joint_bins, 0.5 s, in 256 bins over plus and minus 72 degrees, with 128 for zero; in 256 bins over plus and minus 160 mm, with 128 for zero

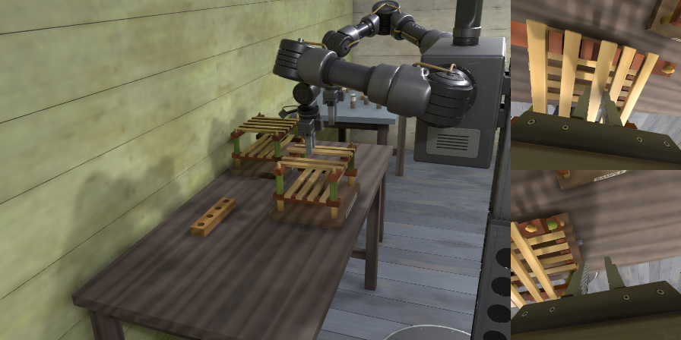R joints 117 39 -122 110 -70 15 -26, 499 -301 240, -1 0 -100, 7 -100 0, 31. L joints 102 -4 -106 86 -66 13 6, 499 -63 204, 1 -14 -99, 7 -99 14, 21. Torso joints 763. Base. Camera -25 1315 715, 44 -82 -37, -89 -45 -6

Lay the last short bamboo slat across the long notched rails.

128 128 128 128 128 128 128 72 127 127 126 127 127 127 126 1 128 128 128 128
